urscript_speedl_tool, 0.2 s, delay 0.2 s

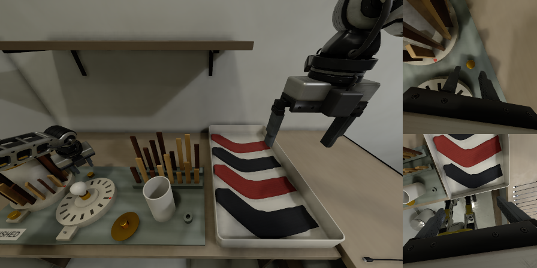R 203 172 221, 0 100 0, 100 0 -2, 110. L -513 458 394, -25 95 20, 60 0 80, 40. Base. Camera 547, 0 58 82, 100 0 0

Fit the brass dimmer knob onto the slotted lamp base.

speedl(in_tool([0.000, 0.000, 0.000, 0.00, 0.00, 0.00]), a=5) # right
rq_move(0) # right
speedl(in_tool([0.002, 0.003, 0.026, 0.02, 0.01, 0.00]), a=5) # left
rq_move(163) # left
set_base([0.000, 0.000, 0.00])
